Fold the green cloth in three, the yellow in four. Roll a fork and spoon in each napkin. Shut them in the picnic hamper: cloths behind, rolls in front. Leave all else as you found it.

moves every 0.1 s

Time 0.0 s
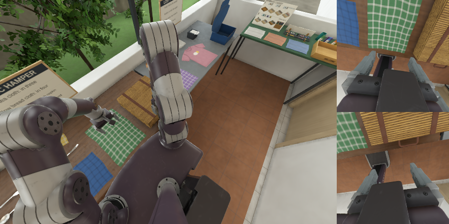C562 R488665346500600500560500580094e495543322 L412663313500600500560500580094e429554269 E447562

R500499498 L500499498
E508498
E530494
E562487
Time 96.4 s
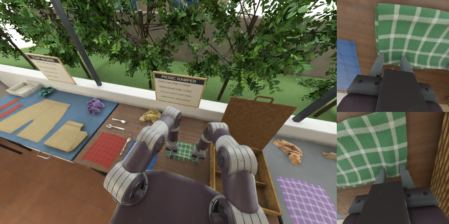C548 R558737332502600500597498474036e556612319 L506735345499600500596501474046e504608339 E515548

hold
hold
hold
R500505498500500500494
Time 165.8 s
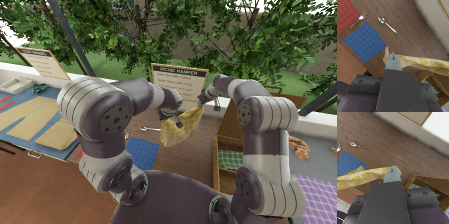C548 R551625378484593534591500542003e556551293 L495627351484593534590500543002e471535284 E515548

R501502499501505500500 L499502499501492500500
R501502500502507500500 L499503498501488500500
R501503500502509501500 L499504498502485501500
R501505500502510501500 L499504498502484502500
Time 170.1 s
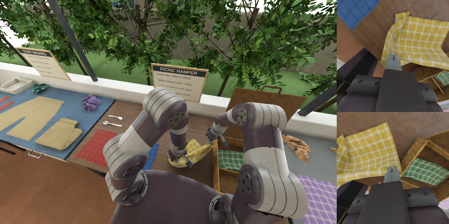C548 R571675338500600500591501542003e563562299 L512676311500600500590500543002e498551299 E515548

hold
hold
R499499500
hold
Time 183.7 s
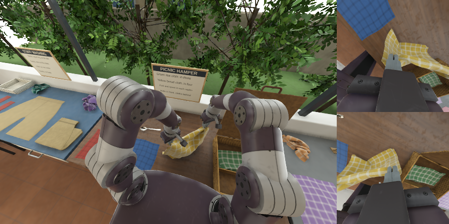C548 R560651357497600509594500535003e557555296 L501652329495600508584500554002e478539292 E515548

R482470522510502504500 L483470522509495506500
R482471523509502503500 L482472522509495506500
R481475522509503503500 L481475523509494507500
R481479522510504504500 L481478523509493507500
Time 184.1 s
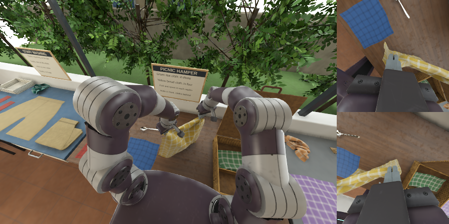C548 R552640367493597522595499531003e554552293 L494641339486597519580500560002e473536287 E515548

R483483520510504504500 L483482521508492507500
R486486516509504503500 L486487517507493506500
R490490511507503502500 L490491512506495505500
R493494507504502501500 L493494507504497504500
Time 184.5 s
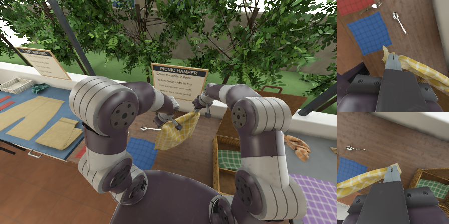C548 R546634374491594534597500526003e553551292 L488635346476594526574500567002e473536287 E515548

hold
R499499500501500500500 L499499500
hold
L500499499
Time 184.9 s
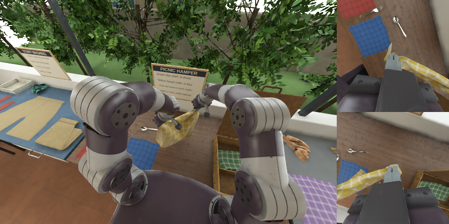C548 R545634375491593536597500525003e552551292 L487635347474593527573500568002e473536287 E515548

hold
hold
R501499498
hold
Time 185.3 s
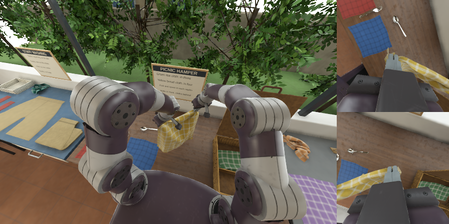C548 R545634375491593536597500525003e552551292 L487635347474593527573500568002e473536287 E515548

hold
hold
hold
hold
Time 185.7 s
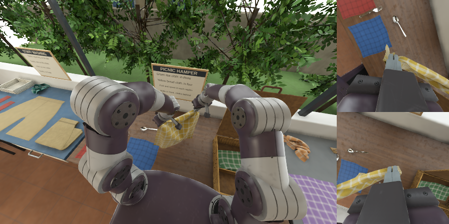C548 R545634375491593536597500525003e552551292 L487635347474593527573500568002e473536287 E515548

hold
hold
hold
hold
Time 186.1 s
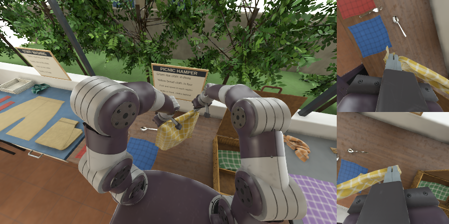C548 R545634375491593536597500525003e552551292 L487635347474593527573500568002e473536287 E515548

R502499503 L502500503
R504500507 L504500508
R506501512 L506501512
R508503513 L508502513
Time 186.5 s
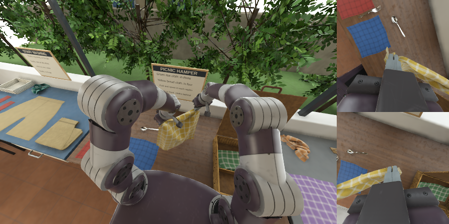C548 R547634378491593536597500525003e553553295 L488635351474593527573501568002e475537290 E515548

R510504508499500500500 L510504507500500499500
R512506498498499499500 L512507498499501498500
R514509487496498499500 L514510487497503496500
R516512478495498498500 L516512478495504495500
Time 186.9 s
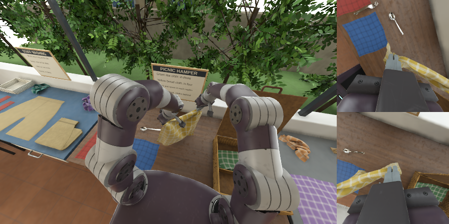C548 R552637378491594532596500527003e555555297 L493639351477594525574500567002e477538292 E515548

R516514475494498498500 L515514474495505495500
R515516475493497497500 L514516475494505495500
R513517476491497497500 L513517476493505494500
R511518477490497497500 L512518477492505494500
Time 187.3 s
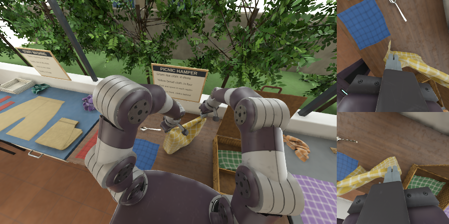C548 R558644369493597522595500530003e557554296 L499645341485597519579500561002e478539292 E515548

R510519477490497497500 L510519477491505494500
R510519478491497497500 L509519477491505494500
R509519478492497497500 L509520477493505494500
R508519478494498497500 L509520478494505495500
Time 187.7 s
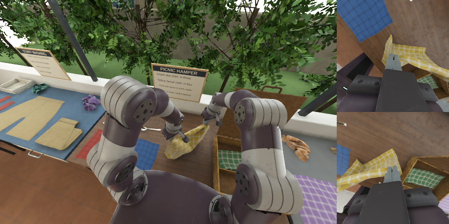C548 R562652360496600509594500535003e559556298 L504654332494599509583500556002e481540294 E515548

R508519479495498497500 L508519479495504497500
R508519480495498498500 L508520479495504497500e514506509
R508520479495497498500 L508520480496504497500e514506509
R508520480496497498500 L508520480496504497500e514507508
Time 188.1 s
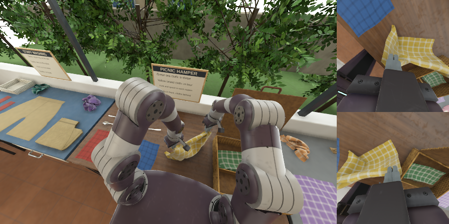C548 R566661351499600502593500538003e560559299 L507663324499600502586500550002e486544298 E515548

R508520479498498499500 L508519479497504498500e515509505
R509518480 L508518479499504499500e516509503
R508517480500498500500 L508518480500503499500e517510501
R508516482 L507517482500503499500e517511501
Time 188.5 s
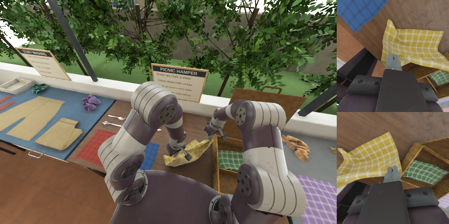C548 R569669343500600500591500541003e562560298 L511671316500600500589500546002e493548299 E515548

R507514485500498499500 L506514485500503500500e515509500
R505512487 L505511487500502500500e513508500
R503508491 L504508490e510506499
R502505493 L502505493500501499500e506504500
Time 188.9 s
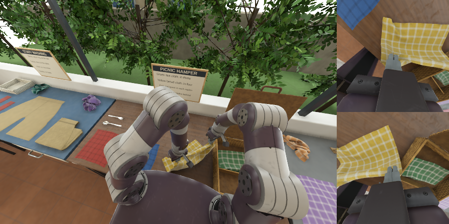C548 R572675338500600500591500542003e563562298 L513676310500600500590500543002e498551299 E515548

L501503496e503503501
R500499498 Le502501501
hold
R499499499
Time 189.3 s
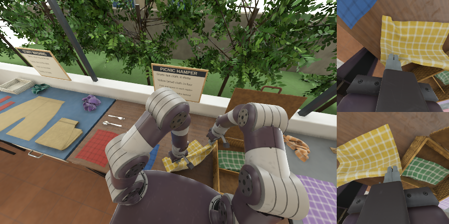C548 R572675337500600500591500542003e564562298 L513677310500600500590499543002e500552299 E515548

hold
hold
hold
R498499500 L499499499
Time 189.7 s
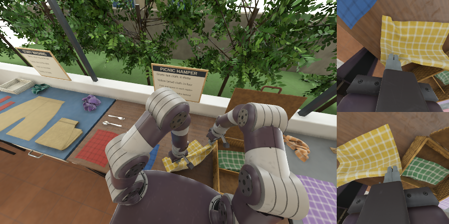C548 R572675337500600500591500542003e564562298 L513677310500600500590499543002e499552299 E515548

hold
hold
hold
R500499499
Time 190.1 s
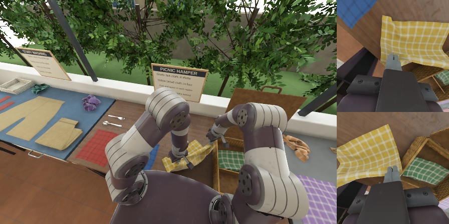C548 R572675337500600500591500542003e563562298 L513677310500600500590499543002e499551299 E515548

hold
hold
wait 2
R497501501500499500500 L498501501
R495503503 L497503503
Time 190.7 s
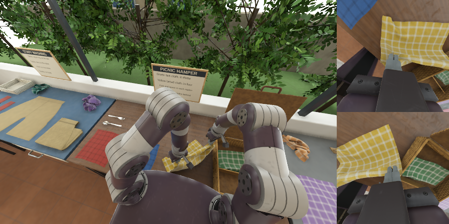C548 R571676338500600500590500543003e563562299 L513677310500600500590500543002e499552299 E515548

R493506507 L495506505
R491508510 L493508507
R488512512500499500500 L490512509500499500500
R486516513501498500500 L489516510
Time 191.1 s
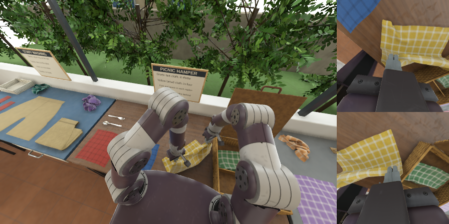C548 R567680343500600499590500544003e562566303 L510682314500600500590500544002e500555304 E515548

R485519514 L488519510500499500500
R485521513500499500500 L489522511500498500500
R486523513500498500500 L489524510
R487525513 L489524510500499500500
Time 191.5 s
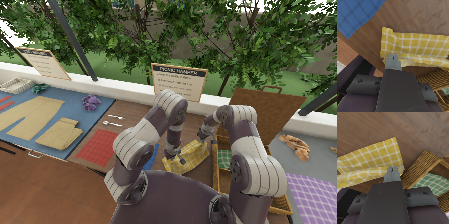C548 R562690349501600499589500546003e558574309 L505692318500600500589500546002e502563313 E515548

R487524513501498501500 L489523510501498500500
R486523513 L489523510
R487523513501498500500 L490523511500498500500
R487523514 L490523511
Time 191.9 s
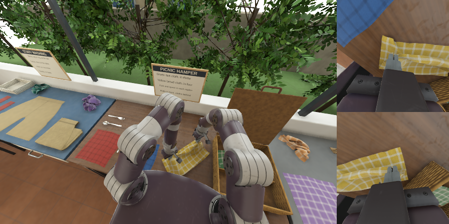C548 R556700355500600499588500548003e555585315 L501702323500600499588500548002e501573321 E515548

R488523513501498500500 L491522511501498500500
R489522511 L492521509
R491518509501499500500 L494518507501499500500
R494515506500499500500 L495515505
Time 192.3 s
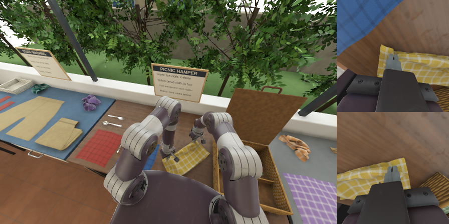C548 R552709359500600500587500550003e553595319 L498711327500600500587500550002e500582328 E515548

R496511504 L496511504500499500500
R497507502 L498507502
hold
L500500499
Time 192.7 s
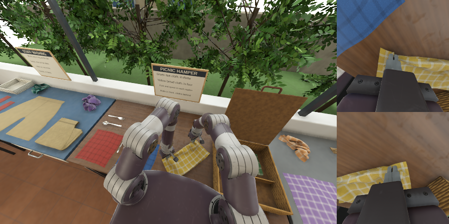C548 R551712360500600499587500550003e552599320 L497714328500600500586500550002e499586330 E515548

hold
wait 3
R500499500
R501499500
hold
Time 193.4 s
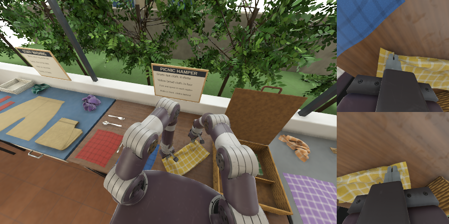C548 R552712361500600499587500550003e552599320 L497714328500600500586500550002e499586330 E515548

hold
hold
R498503502500499500500 L498503500500499500500
R496507505500498500500 L497507501
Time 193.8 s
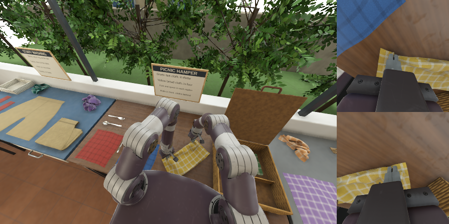C548 R551713362500600499586500551003e552600321 L497715328500600500586500551002e499587330 E515548

R496508506501497500500 L497509502500498500500
R497508505 L497508501500498500500
R499508502500499500500 L498507500500498500500
R500506500500499500500 L500506499
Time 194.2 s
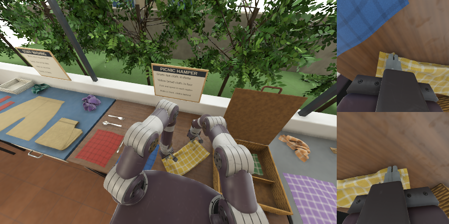C548 R550717364500600500585500553003e551604321 L496718329500600500585500553002e499590332 E515548

R500506498 L500506499
R500506499 L500506499
R500505499 L500505499
R500504499 L500505499
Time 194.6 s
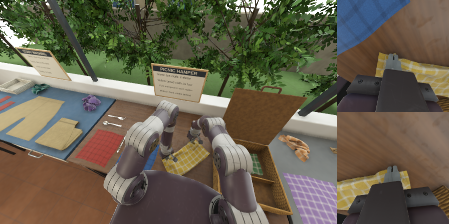C548 R550719364500600500584500554003e551607322 L496720329500600500585500553002e499592333 E515548

hold
hold
R502502501500500500510 L498505498500500500511
R504502502500500500516 L496505497500500500517
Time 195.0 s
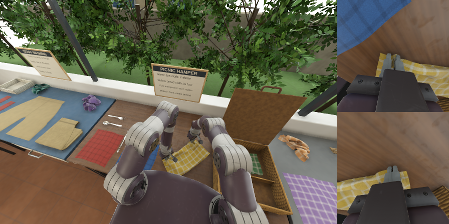C548 R551719364500600500584500554017e551607323 L496720329500600500585500553019e499593333 E515548

R504501502 L495503497
R503501501500500500506 L496503497500500500506
R503502502 L495503496
R503501501501500500506 L496503497500500501506
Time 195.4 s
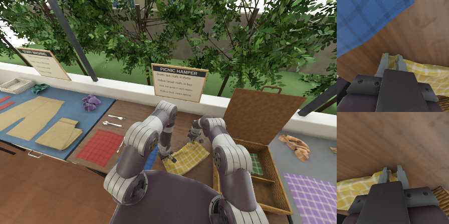C548 R552719365500600499584500554032e552608323 L494720328501600500585499553031e498593334 E515548

R503501501 L496503497500500501500
R503501501500500500505 L496503497500500501506
R503501501 L495503496
R503501501 L496503497499500501497
